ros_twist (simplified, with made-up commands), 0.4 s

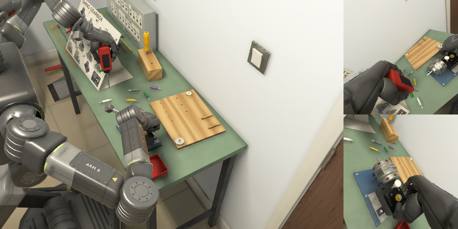R 402 -132 77, 0 0 -100, 86 51 0, 18, tips 17 24 106, 17 70 107, 6 43 74, -10 40 66, -22 39 60. L 365 117 284, 0 0 -100, -99 17 0, 36, tips 15 -20 124, 22 -70 125, 4 -71 125, -12 -68 121, -27 -67 109. Base. Camera 84 -839 992, 36 59 -72, 86 -50 3

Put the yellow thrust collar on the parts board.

right_twist: {linear: {x: 0.001, y: 0.000, z: -0.020}, angular: {x: 0.00, y: 0.00, z: 0.00}}
right_gripper: {position: 0.018}
right_thumb: {thumb_x: 0.000, thumb_y: 0.000, thumb_z: 0.000}
right_index: {index_x: 0.000, index_y: 0.000, index_z: 0.000}
right_middle: {middle_x: 0.000, middle_y: 0.000, middle_z: 0.000}
right_ring: {ring_x: 0.000, ring_y: 0.000, ring_z: 0.000}
right_little: {little_x: 0.000, little_y: 0.000, little_z: 0.000}
left_twist: {linear: {x: 0.000, y: 0.000, z: 0.000}, angular: {x: 0.00, y: 0.00, z: 0.00}}
left_gripper: {position: 0.021}
left_thumb: {thumb_x: 0.000, thumb_y: 0.000, thumb_z: 0.000}
left_index: {index_x: 0.000, index_y: 0.000, index_z: 0.000}
left_middle: {middle_x: 0.000, middle_y: 0.000, middle_z: 0.000}
left_ring: {ring_x: 0.000, ring_y: 0.000, ring_z: 0.000}
left_little: {little_x: 0.000, little_y: 0.000, little_z: 0.000}
cmd_vel: {linear: {x: 0.000, y: 0.000}, angular: {z: 0.000}}
